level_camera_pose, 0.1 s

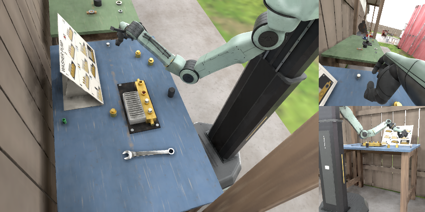R -150 862 1105, -40 90 15, 3 -15 99, 16, tips 22 32 128, 23 81 130, 8 52 89, -14 48 80. Base. Camera 1817, 9 80 60, 99 -11 0
R463715526460590515503485599016t500500500i500500500m500500500r500500500 B500500500

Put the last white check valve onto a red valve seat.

R458722535457590510506491599016r500500499
